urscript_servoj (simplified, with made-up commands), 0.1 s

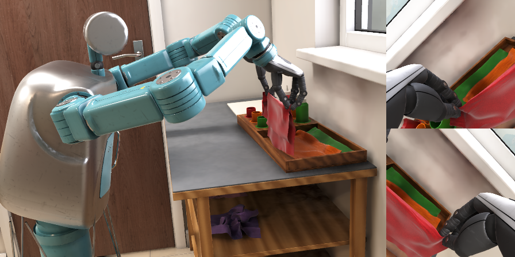R joints 127 36 -79 85 73 -83 45, 696 -186 176, 1 0 -100, 100 7 1, 0, tips 12 45 122, 22 52 124, 3 56 125. L joints 128 6 -81 68 66 -90 65, 691 4 175, 1 0 -100, -100 -8 -1, 0, tips 14 -45 125, 23 -54 125, 4 -52 126. Torso joints 70. Base. Camera 395 -1242 442, 4 96 -28, 99 -7 -9
right: servoj([2.2126, 0.6317, -1.3873, 1.4848, 1.2827, -1.4524, 0.7804])
right: rq_move(255)
right: set_thumb([0.012, 0.045, 0.122])
right: set_index([0.022, 0.052, 0.124])
right: set_middle([0.003, 0.056, 0.125])
left: servoj([2.2406, 0.1013, -1.4137, 1.1950, 1.1603, -1.5759, 1.1338])
left: rq_move(255)
left: set_thumb([0.014, -0.045, 0.125])
left: set_index([0.023, -0.054, 0.125])
left: set_middle([0.004, -0.052, 0.126])
set_torso([0.070])
set_base([0.000, 0.000, 0.0000])

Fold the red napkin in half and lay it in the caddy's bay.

right: servoj([2.1942, 0.6349, -1.3901, 1.4907, 1.2729, -1.4341, 0.7770])
right: set_thumb([0.019, 0.071, 0.109])
right: set_index([0.019, 0.033, 0.115])
right: set_middle([0.005, 0.044, 0.119])
left: servoj([2.2244, 0.0994, -1.4183, 1.1908, 1.1545, -1.5681, 1.1327])
left: set_thumb([0.019, -0.079, 0.107])
left: set_index([0.019, -0.035, 0.116])
left: set_middle([0.005, -0.040, 0.119])
